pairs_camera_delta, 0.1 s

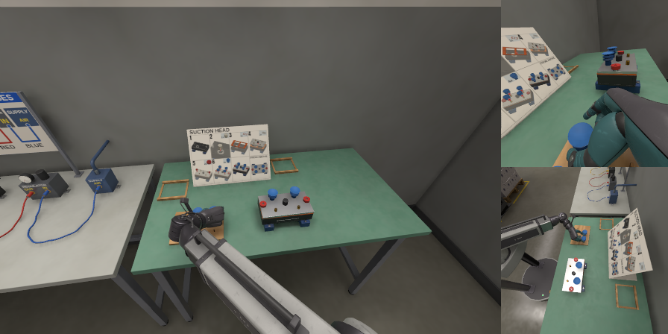R -159 188 880, -16 8 98, 97 -14 17, 32, tips 15 13 122, 15 83 123, 7 36 87, -8 31 78, -18 32 70. Base. Camera 1612, 0 -77 -63

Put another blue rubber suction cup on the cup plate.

position x=+0 y=+6 z=+5 rotation rx=-0.1 ry=-0.1 rz=+0.0 grip=-1 thumb thumb_x=+0 thumb_y=+0 thumb_z=+0 index index_x=+0 index_y=+0 index_z=+0 middle middle_x=+0 middle_y=+0 middle_z=+0 ring ring_x=-1 ring_y=+0 ring_z=-1 little little_x=+0 little_y=+0 little_z=+1 | base forward=+0 left=+0 turn_left=+0.0
